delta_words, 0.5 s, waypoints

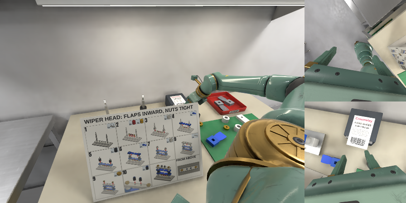R 198 455 610, -33 86 38, 76 1 65, 56. L -484 165 -67, 0 100 0, 66 0 75, 110. Base. Head -49 35. Camera 567, 0 58 81, 100 0 0

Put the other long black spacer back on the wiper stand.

R right 68 down 22 near 3 cw 17 L right 0 B500500500 E501500
